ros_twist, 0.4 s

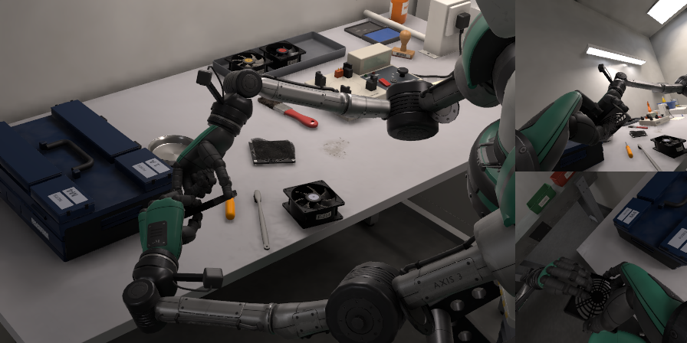R 529 -125 167, -26 82 -52, 85 -6 -52, 65, tips 16 -6 124, 14 102 125, 6 45 63, -10 43 56, -22 41 51. L 532 -91 172, -28 -88 -38, -31 46 -83, 0, tips 15 -39 124, 21 -52 125, 4 -50 125, -13 -47 122, -27 -49 109. Camera 350 1046 965, 6 -85 -53, -99 -10 4

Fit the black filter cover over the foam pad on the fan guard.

right_twist: {linear: {x: 0.000, y: 0.000, z: 0.000}, angular: {x: 0.00, y: 0.00, z: 0.00}}
right_gripper: {position: 0.050}
right_thumb: {thumb_x: -0.001, thumb_y: -0.037, thumb_z: -0.002}
right_index: {index_x: 0.000, index_y: 0.023, index_z: -0.006}
right_middle: {middle_x: 0.000, middle_y: 0.000, middle_z: 0.000}
right_ring: {ring_x: 0.000, ring_y: 0.000, ring_z: 0.000}
right_little: {little_x: 0.000, little_y: 0.000, little_z: 0.000}
left_twist: {linear: {x: 0.000, y: 0.000, z: 0.000}, angular: {x: 0.00, y: 0.00, z: 0.00}}
left_gripper: {position: 0.000}
left_thumb: {thumb_x: 0.000, thumb_y: 0.000, thumb_z: 0.000}
left_index: {index_x: 0.000, index_y: 0.000, index_z: 0.000}
left_middle: {middle_x: 0.000, middle_y: 0.000, middle_z: 0.000}
left_ring: {ring_x: 0.002, ring_y: 0.005, ring_z: -0.004}
left_little: {little_x: -0.004, little_y: -0.002, little_z: 0.001}
